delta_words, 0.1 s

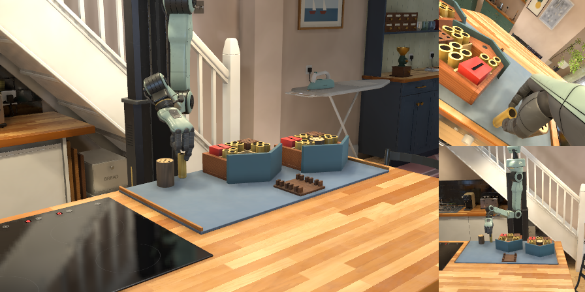R -129 472 1724, 0 100 0, 64 0 -77, 13, tips 19 33 149, 21 77 151, 8 53 89, -13 48 79. Base. Camera 1494, 0 25 97, 100 0 0

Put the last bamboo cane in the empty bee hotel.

R right 0 close 13t500505499i500496499m500499496r500500496 B500500500
